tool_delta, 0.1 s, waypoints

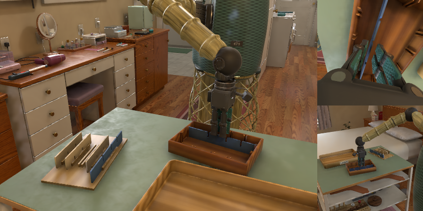R 204 433 833, -1 100 0, -54 0 -84, 22. Camera 500, 0 38 92, 100 1 0

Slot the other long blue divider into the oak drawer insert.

R439564459500500533501
